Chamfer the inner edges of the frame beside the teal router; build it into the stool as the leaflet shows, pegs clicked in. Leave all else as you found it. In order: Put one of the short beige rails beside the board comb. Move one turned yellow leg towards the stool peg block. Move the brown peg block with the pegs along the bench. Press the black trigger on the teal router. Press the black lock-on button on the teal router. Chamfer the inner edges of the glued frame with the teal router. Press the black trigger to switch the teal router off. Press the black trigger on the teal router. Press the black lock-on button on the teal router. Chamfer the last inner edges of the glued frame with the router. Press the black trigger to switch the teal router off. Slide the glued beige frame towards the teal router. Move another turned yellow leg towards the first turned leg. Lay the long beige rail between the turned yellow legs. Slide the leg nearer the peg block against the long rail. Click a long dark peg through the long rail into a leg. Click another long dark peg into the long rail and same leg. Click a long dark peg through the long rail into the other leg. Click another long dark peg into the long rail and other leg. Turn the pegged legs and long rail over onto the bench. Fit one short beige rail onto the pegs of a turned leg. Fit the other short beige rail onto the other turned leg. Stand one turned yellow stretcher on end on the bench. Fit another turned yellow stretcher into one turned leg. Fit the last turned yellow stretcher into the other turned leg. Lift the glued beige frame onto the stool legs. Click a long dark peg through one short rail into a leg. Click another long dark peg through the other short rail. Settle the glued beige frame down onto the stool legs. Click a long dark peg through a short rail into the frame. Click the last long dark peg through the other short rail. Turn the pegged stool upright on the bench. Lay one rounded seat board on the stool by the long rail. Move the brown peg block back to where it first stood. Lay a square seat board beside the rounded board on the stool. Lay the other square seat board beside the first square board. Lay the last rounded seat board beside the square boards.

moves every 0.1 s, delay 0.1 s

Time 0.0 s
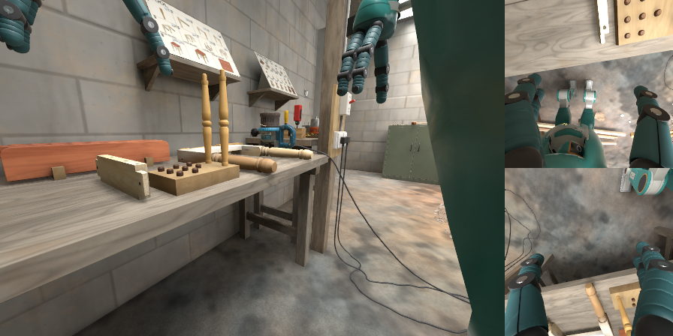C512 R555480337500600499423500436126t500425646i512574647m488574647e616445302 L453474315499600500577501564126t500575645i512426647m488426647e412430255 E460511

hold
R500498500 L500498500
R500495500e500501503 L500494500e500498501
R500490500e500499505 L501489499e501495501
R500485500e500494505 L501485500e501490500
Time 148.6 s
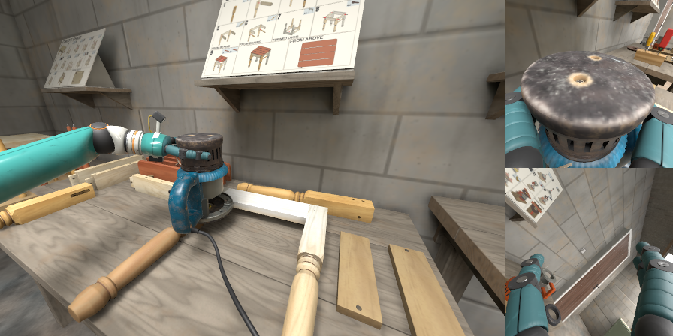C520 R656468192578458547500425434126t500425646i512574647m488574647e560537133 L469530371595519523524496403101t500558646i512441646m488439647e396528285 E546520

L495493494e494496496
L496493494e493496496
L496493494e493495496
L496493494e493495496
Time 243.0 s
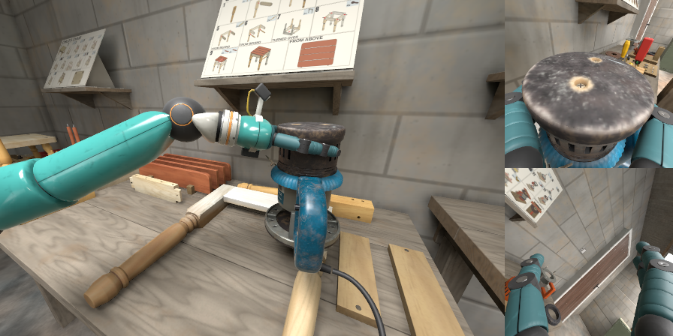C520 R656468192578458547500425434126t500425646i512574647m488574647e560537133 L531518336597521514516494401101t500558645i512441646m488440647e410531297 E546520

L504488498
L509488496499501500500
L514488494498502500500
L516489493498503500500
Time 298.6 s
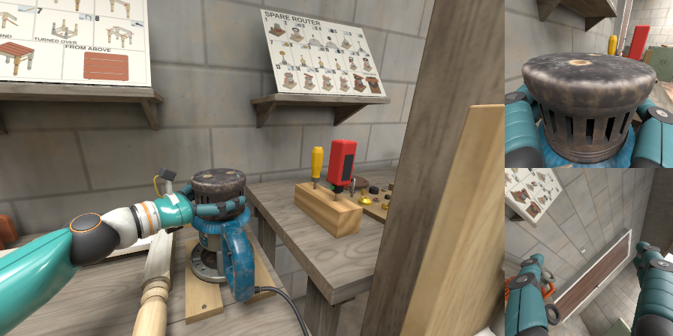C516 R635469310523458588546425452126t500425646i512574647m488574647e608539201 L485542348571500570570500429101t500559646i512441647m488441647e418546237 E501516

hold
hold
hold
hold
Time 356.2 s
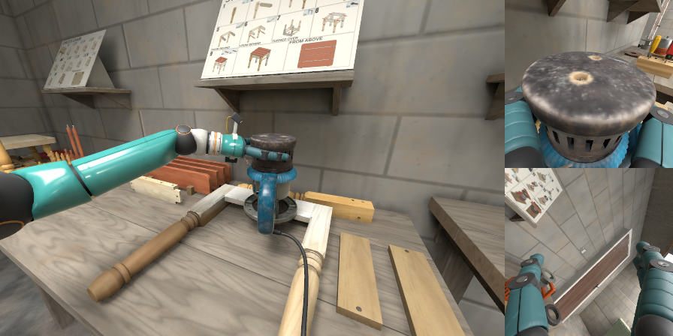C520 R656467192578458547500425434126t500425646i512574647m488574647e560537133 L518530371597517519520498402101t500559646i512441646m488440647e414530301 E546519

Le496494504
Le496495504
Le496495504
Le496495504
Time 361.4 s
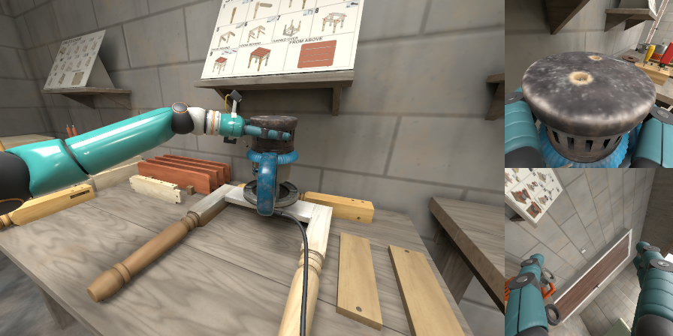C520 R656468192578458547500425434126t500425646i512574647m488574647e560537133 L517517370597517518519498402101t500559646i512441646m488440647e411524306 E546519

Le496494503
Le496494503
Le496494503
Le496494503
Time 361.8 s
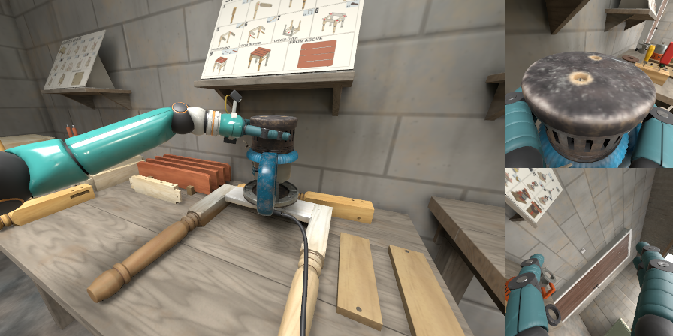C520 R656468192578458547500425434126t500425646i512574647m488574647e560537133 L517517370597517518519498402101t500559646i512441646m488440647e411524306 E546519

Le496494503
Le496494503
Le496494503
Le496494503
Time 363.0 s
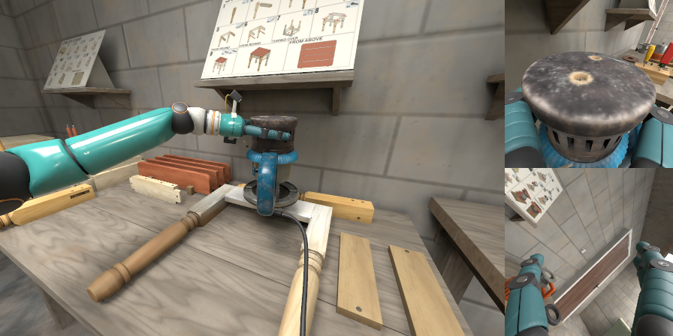C520 R656468192578458547500425434126t500425646i512574647m488574647e560537133 L517517370597517518519498402101t500559646i512441646m488440647e411524306 E546519

L511487490499501500500e500495505
L513487488499502499500e501495506
L514488487e501495506
L515489487499502500500e501495506
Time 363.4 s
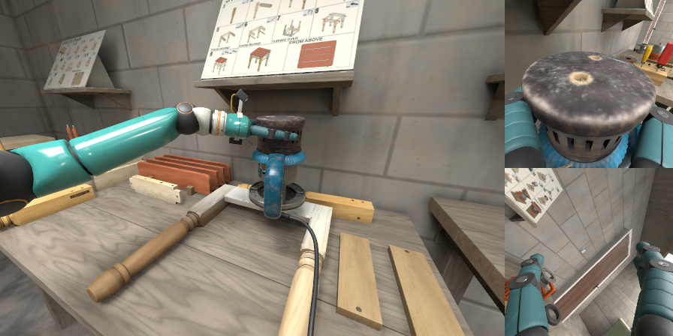C520 R656468192578458547500425434126t500425646i512574647m488574647e560538133 L522517367597516516517498401101t500559646i512441646m488440647e412524307 E546519

L515487487499502500500e502494507
L514487487499502500500e503494507
L514488487e503495507
L515488487499502500500e503495508
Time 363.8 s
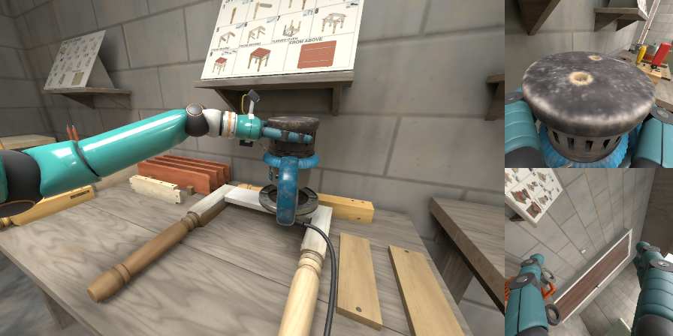C520 R656468192578458547500425434126t500425646i512574647m488574647e560538133 L529517361598516513514497401101t500559646i512441646m488440647e414525308 E546519

L515488487499502500500e504495508
L515487487499502500500e505496508
L514487487e505496507
L514488487499502500500e505496507
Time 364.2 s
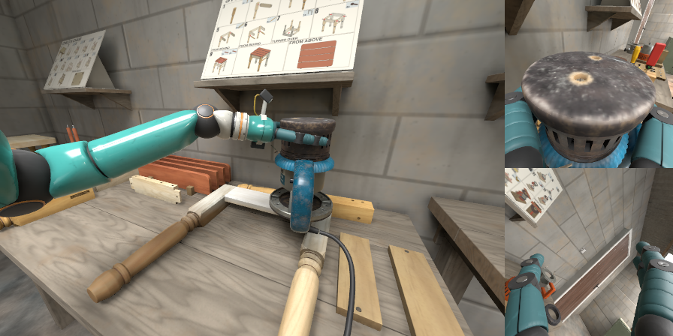C520 R656468192578458547500425434126t500425646i512574647m488574647e560538133 L536517356598516510511497401101t500559646i512441646m488440647e417525309 E546519

L514486487499502500500e507496508
L514487488499502500500e507496507
L515488487499502500500e508497507
L515487488e508497507
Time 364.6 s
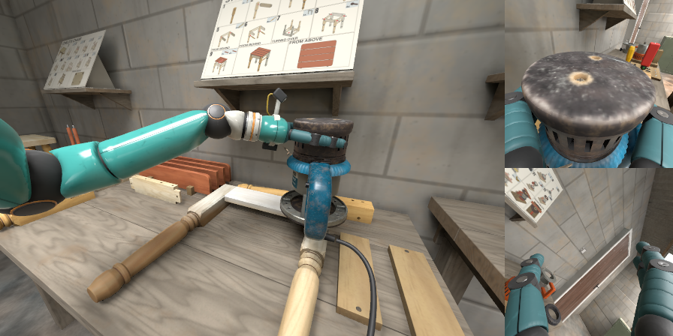C520 R656468192578458547500425434126t500425646i512574647m488574647e560538133 L542517350598517506507497400101t500559646i512441646m488440647e421526311 E546519

L515487487499501500500e509498507
L514486487499502500500e510498506
L514486487499502500500e510498506
L514487488499502500500e510498506
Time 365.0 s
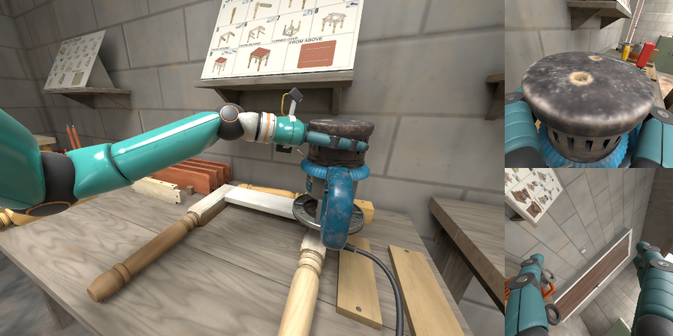C520 R656468192578458547500425434126t500425646i512574647m488574647e560538133 L549517344599517504504497400101t500559646i512441646m488440647e425527312 E546519

L515488487499502500500e511499505
L515487487499502499500e512500505
L515486487499502499500e512500505
L515487487499502500500e513500504
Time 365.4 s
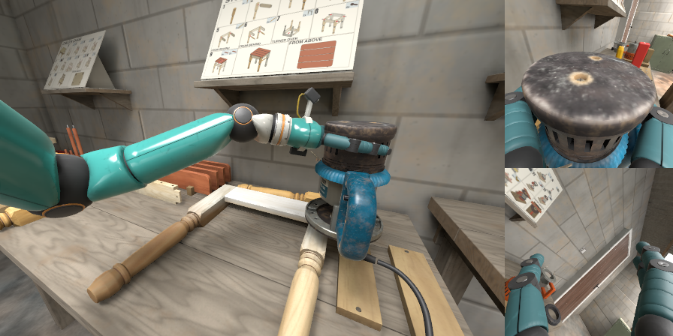C520 R656468192578458547500425434126t500425646i512574647m488574647e560538133 L556517339599516500501496400101t500559646i512441646m488440647e430528312 E546519

L515486487e513499503
L514486488499501500500e513499503
L514487487499502500500e514500503
L515487487499502500500e514501503
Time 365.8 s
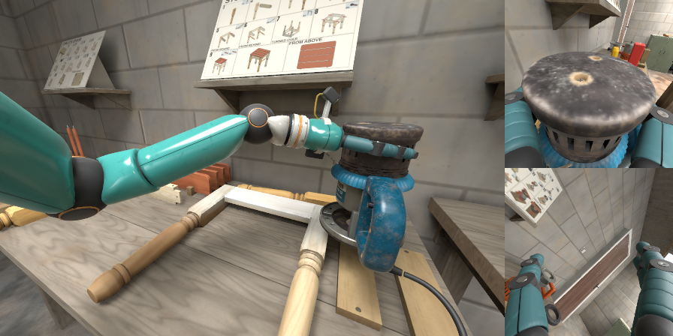C520 R656468192578458547500425434126t500425646i512574647m488574647e560538133 L562518333599516498498496400101t500559646i512441646m488440647e436529312 E546519

L515487487499502500500e515500503
L515486488499502499500e515500503
L514487488499502499500e513500502
L512490489498502500500e512500501
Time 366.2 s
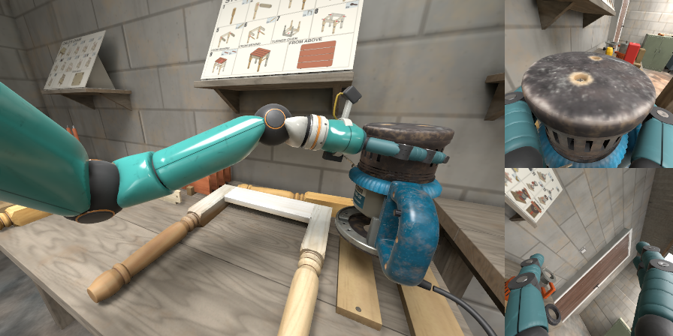C520 R656468192578458547500425434126t500425646i512574647m488574647e560538133 L569518328598516494494496400101t500559646i512441646m488440647e442530312 E546519

L509492491e509500501
L506494494499501500500e506500500
L504497497e503501500
L502498498e501500500
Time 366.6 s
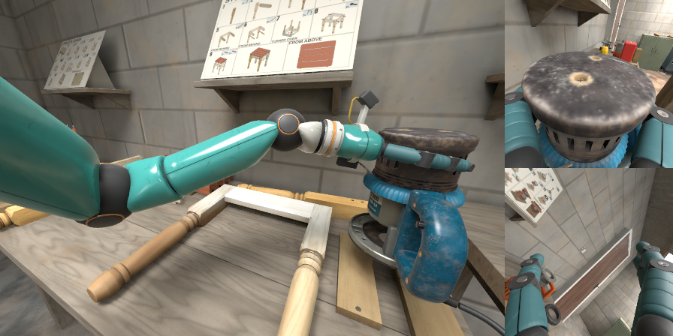C520 R656468192578458547500425434126t500425646i512574647m488574647e560538133 L573520324598516491492496400101t500559646i512441646m488440647e446531311 E546519

L501501498e499501499
L500501499e499501499
L499502500e498501499
L499502500e499500499
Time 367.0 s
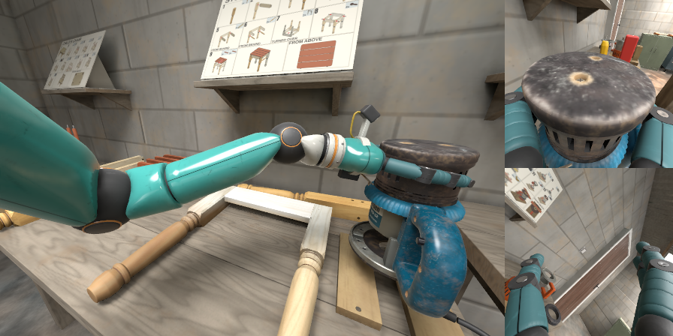C520 R656468192578458547500425434126t500425646i512574647m488574647e560537133 L574525323598516491492496400101t500559646i512441646m488440647e446533310 E546519

L500499500e499500500
L500497500e500499501
L499493500e500499502
L499489501e500498503
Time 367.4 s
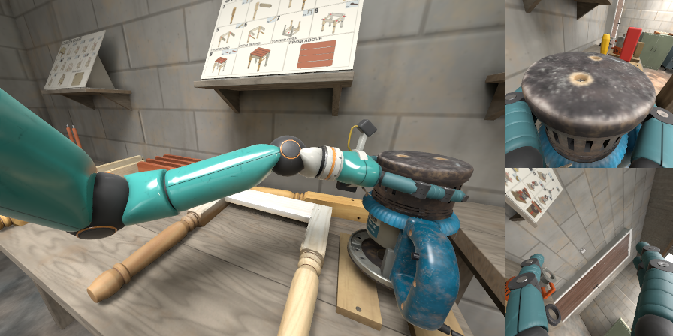C520 R656468192578458547500425434126t500425646i512574647m488574647e560537133 L574531323598516491492496400101t500559646i512441646m488440647e446534308 E546519

Le500497503
hold
hold
hold
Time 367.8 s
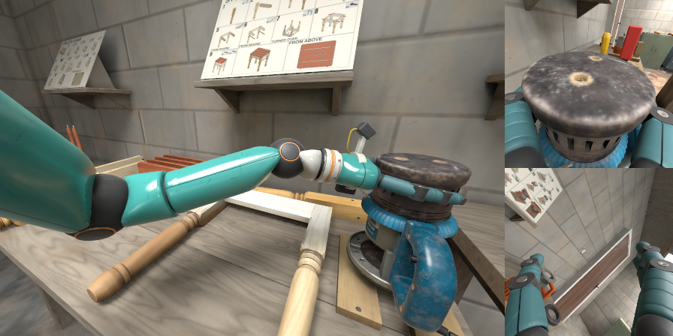C520 R656468192578458547500425434126t500425646i512574647m488574647e560538133 L574532323598516491492496400101t500559646i512441646m488440647e445534308 E546519

hold
hold
hold
hold
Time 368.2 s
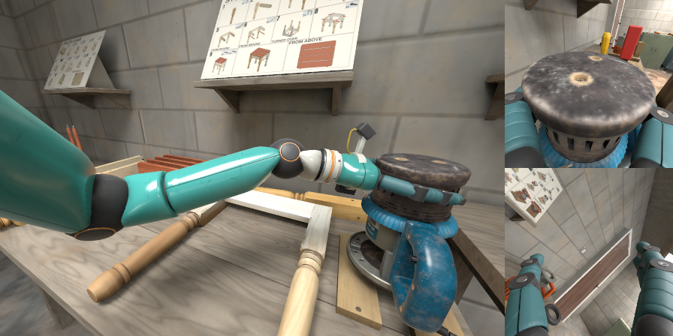C520 R656468192578458547500425434126t500425646i512574647m488574647e560538133 L574532323598516491492496400101t500559646i512441646m488440647e445534308 E546519

hold
hold
hold
E495500
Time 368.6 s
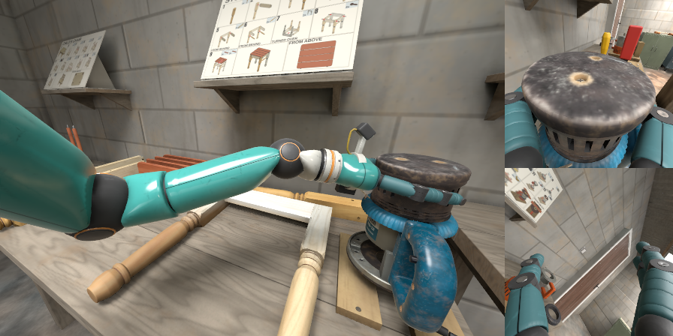C520 R656468192578458547500425434126t500425646i512574647m488574647e560538133 L574532323598516491492496400101t500559646i512441646m488440647e445534308 E546519

E475499
E444496
E411494
E387492
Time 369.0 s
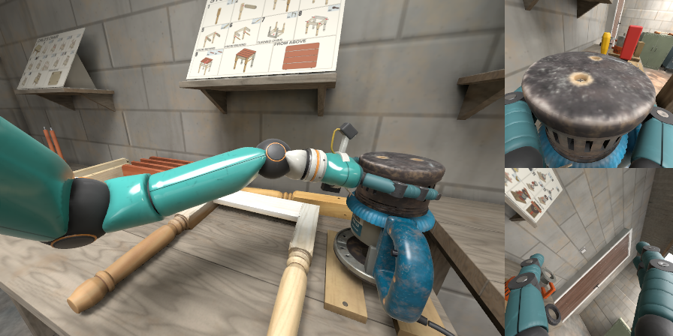C519 R659468207573458554506425434126t500425646i512574647m488574647e568538139 L565532330599516500501496400101t500559646i512441646m488440647e438534302 E540519

E378492
E386492
E410494
E446496
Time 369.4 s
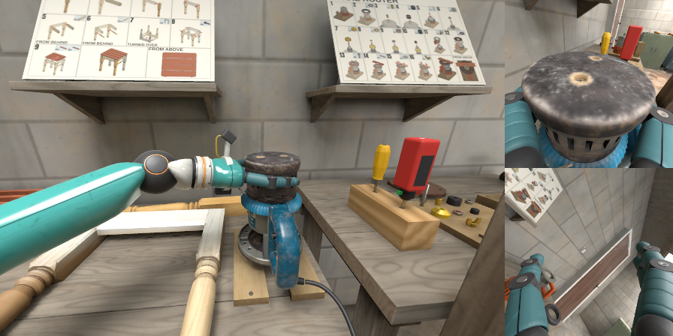C517 R648469285538458583537425445126t500425646i512574647m488574647e602538182 L507533347586516548549496413101t500559646i512441646m488440647e409535262 E512517

hold
hold
hold
hold
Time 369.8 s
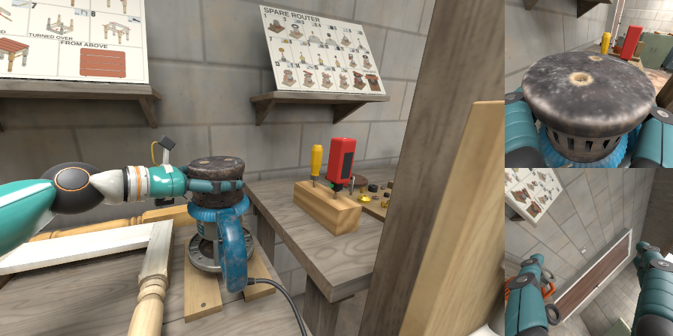C517 R635469311522458588547425453126t500425646i512574647m488574647e608539201 L484533346576516563564496424101t500559646i512441646m488440647e404535244 E501516

hold
hold
hold
hold
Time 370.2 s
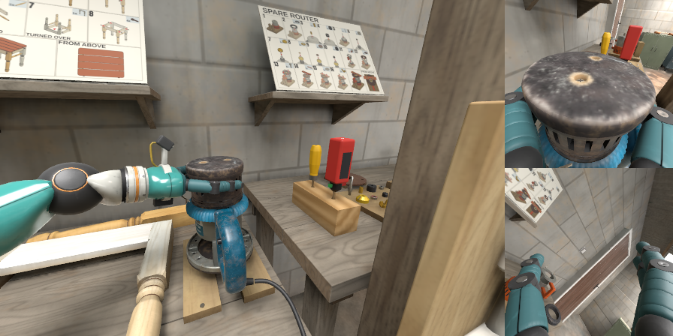C517 R634469311522458588547425453126t500425646i512574647m488574647e608539201 L484533346576516563565496424101t500559646i512441646m488440647e403535244 E501516

hold
hold
hold
hold
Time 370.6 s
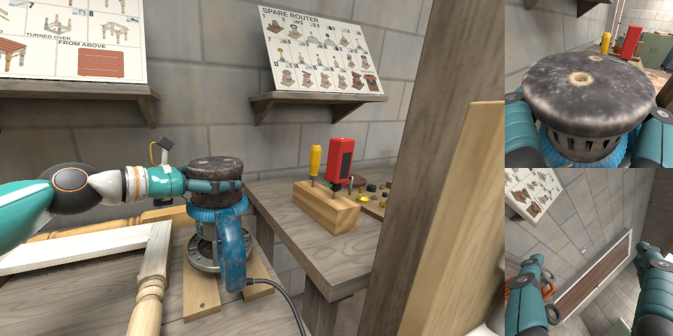C517 R634469311522458588547425453126t500425646i512574647m488574647e608539201 L484533346576516563565496424101t500559646i512441646m488440647e403535244 E501516

hold
hold
hold
hold
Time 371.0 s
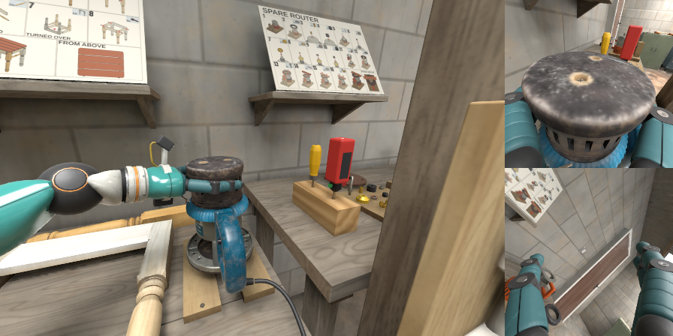C517 R634469311522458588547425453126t500425646i512574647m488574647e608539201 L484533346576516563565496424101t500559646i512441646m488440647e403535244 E501516

hold
hold
hold
hold
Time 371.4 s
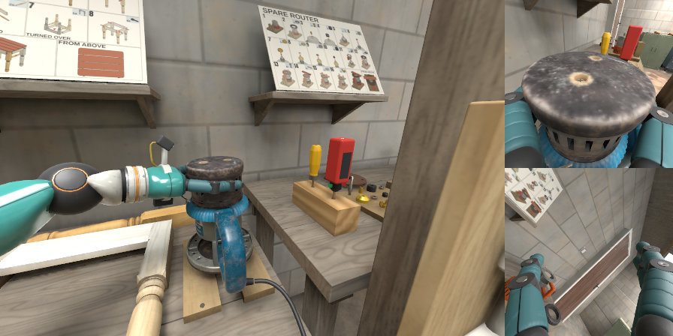C517 R634469311522458588547425453126t500425646i512574647m488574647e608539201 L484533346576516563565496424101t500559646i512441646m488440647e403535244 E501516

hold
hold
hold
hold
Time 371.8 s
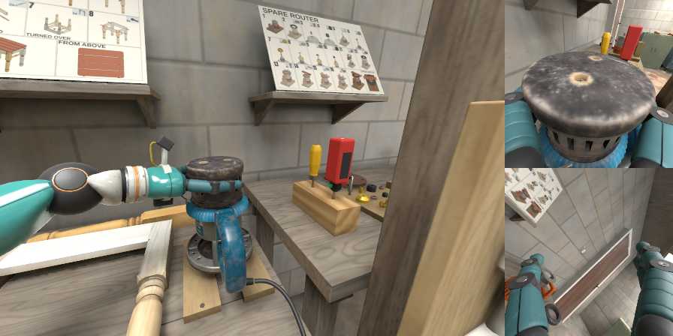C517 R634469311522458588547425453126t500425646i512574647m488574647e608539201 L484533346576516563565496424101t500559646i512441646m488440647e403535244 E501516

L500489499
L500493499
L501497498498501500500
L501499498
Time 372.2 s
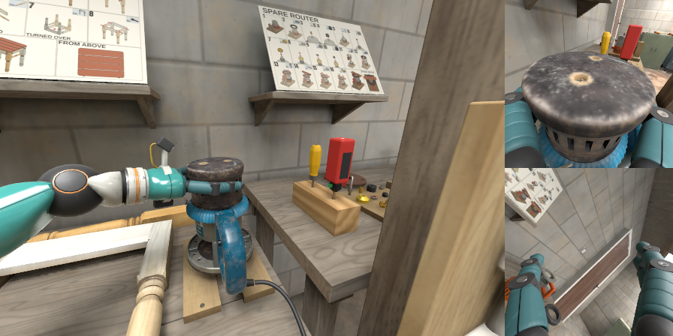C517 R634469311522458588547425453126t500425646i512574647m488574647e608539201 L484534346576516563565496424101t500559646i512441646m488440647e404536244 E501516

L500496499
L499494500499500499500e498498502
L500492500e498498502
L500492499e498498502
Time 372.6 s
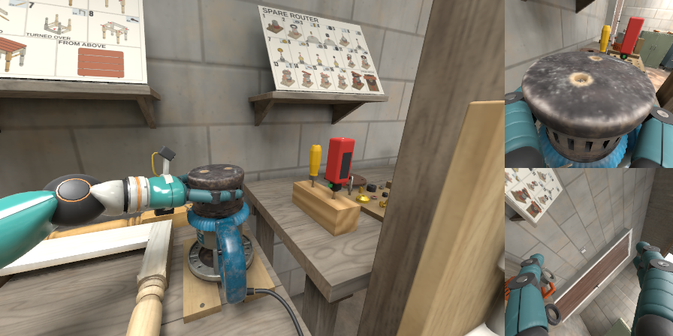C517 R634469311522458588547425453126t500425646i512574647m488574647e608539201 L484538345576517562564495423101t500559646i512441646m488440647e404536243 E501516

L500492499e498498502
L499493500e499498502
L499493500e499498502
L499494500e499498502
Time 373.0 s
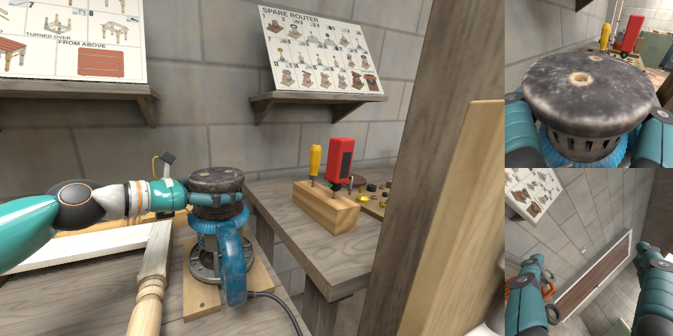C517 R634469311522458588547425453126t500425646i512574647m488574647e608539201 L484540345576517562564495423101t500559646i512441646m488440647e405537243 E501516

L499496500e498498502
L499498500e498499501
L498500500e499499501
L498502500e499499501
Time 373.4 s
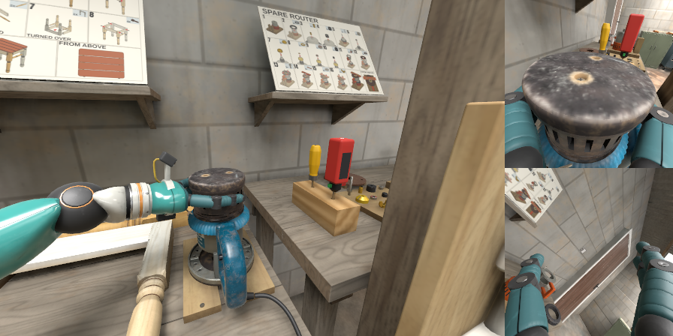C517 R634469311522458588547425453126t500425646i512574647m488574647e608539202 L485540345576516563564496423101t500559646i512442646m488440647e405537243 E501516

L498503500e499499500
L498504500e499500500
Le499500501
Le498499501
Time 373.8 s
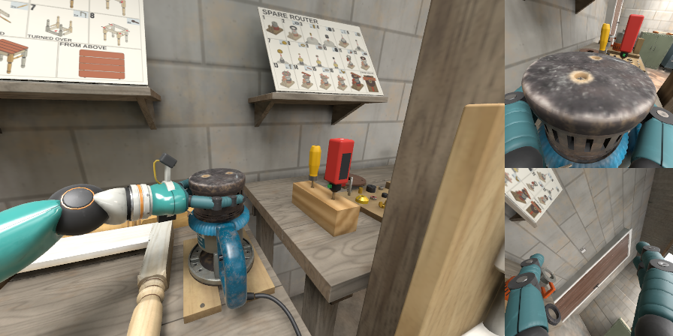C517 R634470311522458588547425453126t500425646i512574647m488574647e608539202 L485541345576515563564496423101t500559646i512442646m488440647e406538243 E501516

Le498499501
Le498499500
Le498499500
Le498499500
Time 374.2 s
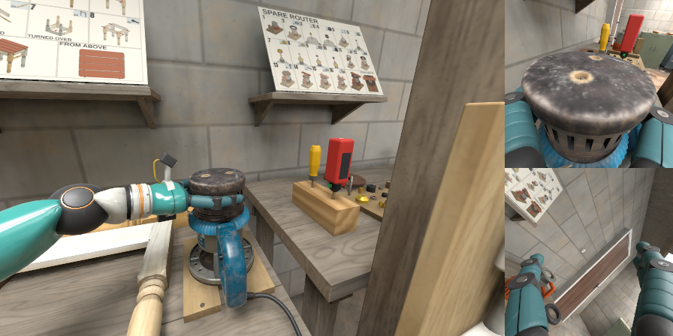C517 R634470311522458588547425453126t500425646i512574647m488574647e608539202 L485540345576516563564496423101t500559646i512442646m488440647e406538243 E501516

Le499499500
Le499499500
Le498499500
Le498499501
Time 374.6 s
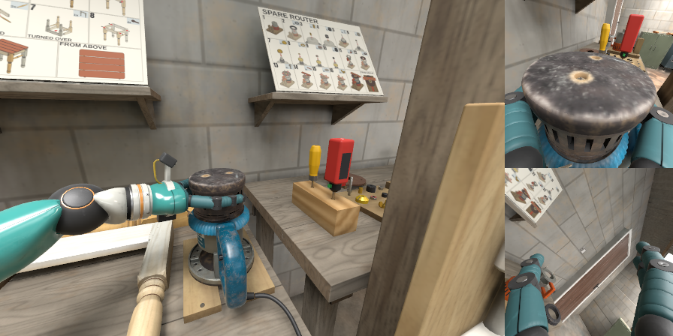C517 R634469311522458588547425453126t500425646i512574647m488574647e608539202 L485540345576516563564496423101t500559646i512442646m488440647e406538243 E501516

Lt500469499i500526501m500527501e498499501
L498509501500500500500t500485501i500512501m500513501e499499500
Lt500501500i500500501m500499500
Lt500501500i500498500m500498500
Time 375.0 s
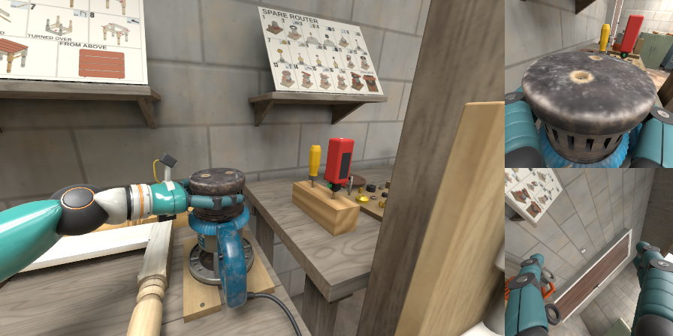C517 R634469311522458588547425453126t500425646i512574647m488574647e608539202 L485540346576514563564496423101t500560645i512442646m488440647e406538243 E501516

Lt500501501i500497500m500497500
Lt500501501i500496500m500496500
L499508499t500507501i500490500m500491500
L499508499t500513499i500484498m500484497
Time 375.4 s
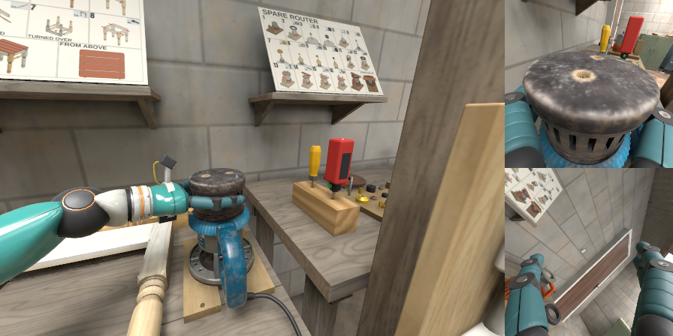C517 R634470311522458588547425453126t500425646i512574647m488574647e608539202 L484541346577514563564496423109t500565645i512439647m488437647e406537243 E501516

Lt500518494i500482495m500483495
Lt500511495
Lt500507496
Lt500503499m500498499
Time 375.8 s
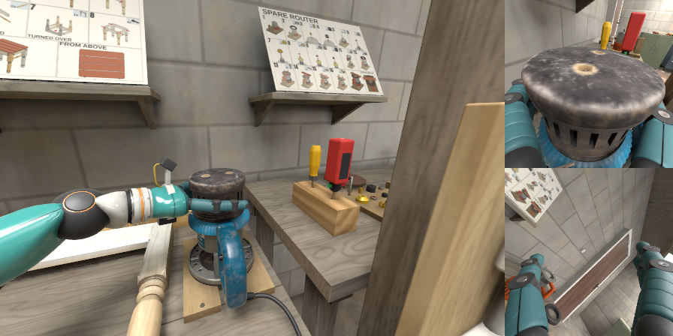C517 R634469311522458588547425453126t500425646i512574647m488574647e608539202 L484542346576515563564496423126t500581642i512420643m488420643e406537243 E501516

hold
hold
hold
hold
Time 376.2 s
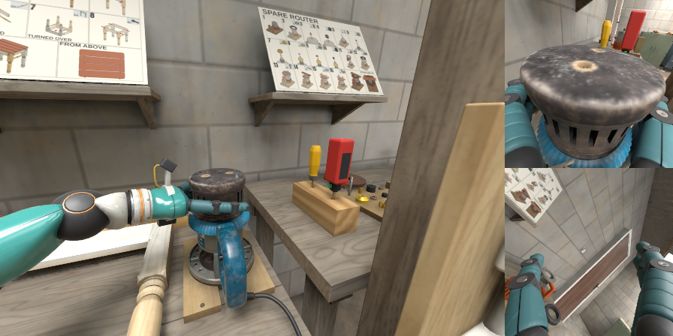C517 R634469311522458588547425453126t500425646i512574647m488574647e608539202 L484543346576516563564496423126t500584640i512418642m488418642e406537243 E501516

hold
hold
hold
hold
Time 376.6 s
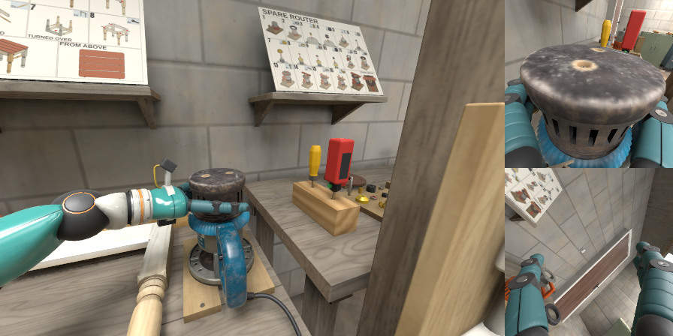C517 R634469311522458588547425453126t500425646i512574647m488574647e608539202 L484543346576516563564496423126t500584641i512418642m488418642e405537243 E501516

hold
hold
L500501500
L500503500
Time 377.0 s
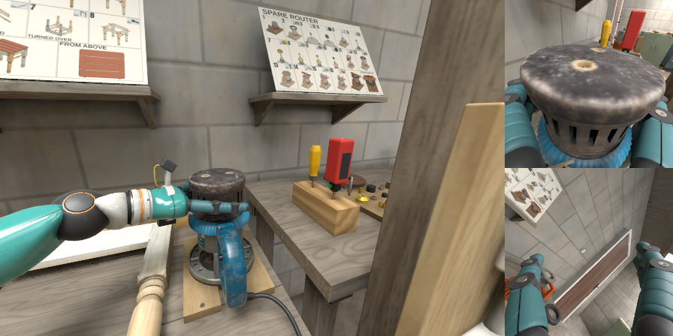C517 R634469311522458588547425453126t500425646i512574647m488574647e608539202 L484543346576516563564496423126t500584641i512418642m488418642e405537243 E501516

L500504500
L500503500
hold
hold
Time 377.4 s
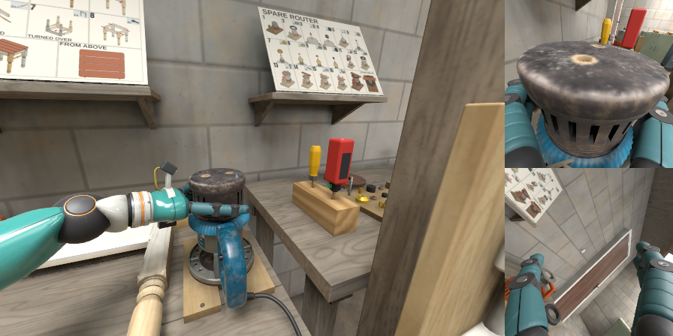C517 R634469311522458588547425453126t500425646i512574647m488574647e608539202 L484544346576516563564496423126t500584641i512418642m488418642e406538242 E501516

L500501500
Lm500500499
hold
hold
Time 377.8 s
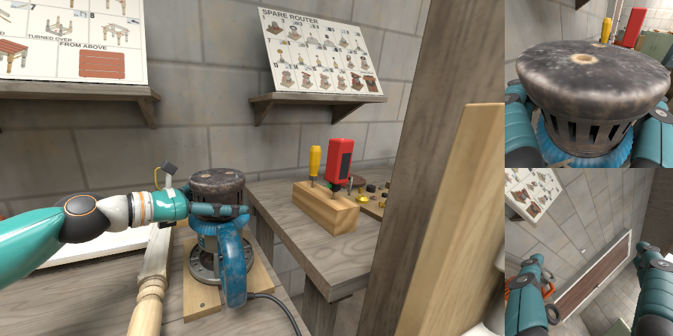C517 R634469311522458588547425453126t500425646i512574647m488574647e608539202 L484544346576516563564496423126t500584641i512418642m488418642e406538243 E501516

hold
L499500499m500499500
L493499495
L486498489m500499500
